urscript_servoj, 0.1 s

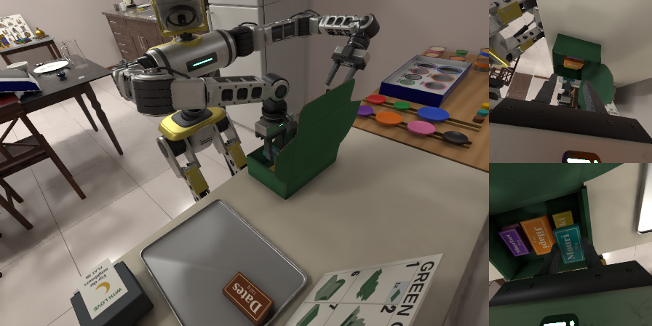R joints 101 11 -105 90 -79 77 -102, 424 10 119, 0 -1 -100, -1 -100 1, 41. L joints 90 81 -85 90 -45 87 -80, 403 339 218, 0 -71 -71, 100 -1 0, 50. Torso joints 364. Base. Camera 864 -435 604, -62 45 -64, 65 75 -10
servoj([1.7589, 0.1899, -1.8333, 1.5777, -1.3820, 1.3526, -1.7873]) # right
rq_move(160) # right
servoj([1.5764, 1.4087, -1.4882, 1.5715, -0.7934, 1.5216, -1.3992]) # left
rq_move(139) # left
set_torso([0.364])
set_base([0.000, 0.000, 0.0000])

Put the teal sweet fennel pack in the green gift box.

servoj([1.6737, 0.1420, -1.8846, 1.5298, -1.4539, 1.2777, -1.7722]) # right
rq_move(169) # right
servoj([1.5771, 1.4089, -1.4876, 1.5714, -0.7923, 1.5226, -1.3986]) # left
set_base([0.000, 0.000, -0.0004])
